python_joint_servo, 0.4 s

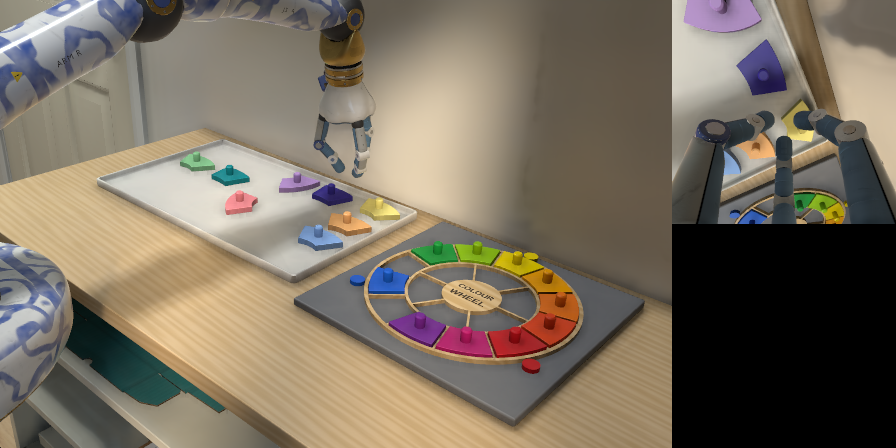R joints -3 64 -16 43 15 66 47, 736 -26 84, 15 -1 -99, 57 -82 10, 23, tips 0 -20 146, 17 10 146, -16 10 147. Torso joints 527. Base. Camera -146 -771 543, 67 59 -44, 67 -74 3
arm.servo_j([-0.060, 1.116, -0.273, 0.743, 0.262, 1.154, 0.828])
arm.gripper.move(0.023)
arm.move_thumb(0.000, -0.020, 0.146)
arm.move_index(0.017, 0.010, 0.146)
arm.move_middle(-0.016, 0.010, 0.147)
torso.move(0.527)
base.move(0.000, 0.000, 0.000)

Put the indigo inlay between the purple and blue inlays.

arm.servo_j([-0.058, 1.117, -0.272, 0.742, 0.263, 1.155, 0.826])
arm.move_thumb(0.000, -0.019, 0.147)
arm.move_index(0.016, 0.009, 0.147)
base.move(0.000, 0.047, 0.000)
